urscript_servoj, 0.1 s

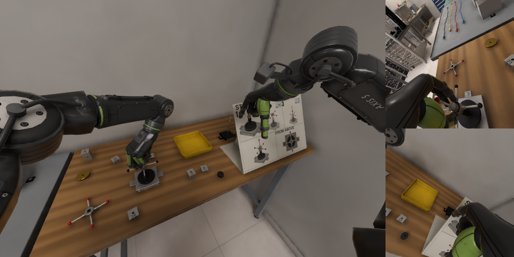R joints 114 72 -71 121 -90 98 -131, 394 -297 1125, 0 0 -100, 100 0 0, 72, tips 15 -12 123, 15 105 124, 6 44 74, -10 41 67, -22 39 59. L joints 115 -4 -126 62 126 -110 172, 483 63 965, 0 0 -100, 51 -86 0, 16, tips 14 -31 123, 24 -62 125, 5 -62 125, -10 -43 56, -22 -42 51. Torso joints 354. Base. Camera 108 -27 1342, 80 -22 -56, -27 -96 0
servoj([1.9905, 1.2503, -1.2453, 2.1110, -1.5750, 1.7018, -2.2918]) # right
rq_move(64) # right
set_thumb([0.015, -0.012, 0.123]) # right
set_index([0.015, 0.105, 0.124]) # right
set_middle([0.006, 0.044, 0.074]) # right
set_ring([-0.010, 0.041, 0.067]) # right
set_little([-0.022, 0.039, 0.059]) # right
servoj([2.0002, -0.0731, -2.1908, 1.0745, 2.1923, -1.9163, 2.9986]) # left
rq_move(213) # left
set_thumb([0.014, -0.031, 0.123]) # left
set_index([0.024, -0.062, 0.125]) # left
set_middle([0.005, -0.062, 0.125]) # left
set_ring([-0.010, -0.043, 0.056]) # left
set_little([-0.022, -0.042, 0.051]) # left
set_torso([0.354])
set_base([0.000, 0.000, 0.0000])

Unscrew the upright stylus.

servoj([1.9889, 1.2501, -1.2465, 2.1124, -1.5765, 1.7000, -2.2907]) # right
set_index([0.015, 0.106, 0.124]) # right
set_little([-0.021, 0.039, 0.059]) # right
servoj([2.0083, -0.0099, -2.0880, 1.2578, 1.9677, -1.8756, 2.8094]) # left
rq_move(211) # left
set_thumb([0.015, -0.031, 0.123]) # left
set_little([-0.021, -0.041, 0.052]) # left
set_base([0.000, 0.000, -0.0001])
